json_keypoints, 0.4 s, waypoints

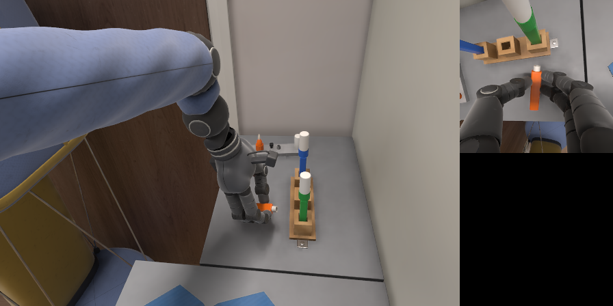R 691 11 68, 27 18 -94, -3 -98 -20, 14, tips 0 -19 175, 15 17 178, -15 17 178. Camera 821 -469 590, -29 74 -60, 95 30 -9
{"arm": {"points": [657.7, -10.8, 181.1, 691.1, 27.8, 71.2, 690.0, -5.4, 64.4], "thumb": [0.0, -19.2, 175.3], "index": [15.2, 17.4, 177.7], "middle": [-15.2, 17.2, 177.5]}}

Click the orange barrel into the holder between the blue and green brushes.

{"arm": {"points": [648.0, 0.6, 181.0, 717.7, 50.1, 96.1, 722.5, 31.2, 91.5], "thumb": [0.0, 9.1, 160.7], "index": [15.2, -6.6, 166.9], "middle": [-15.2, -5.7, 166.7]}}
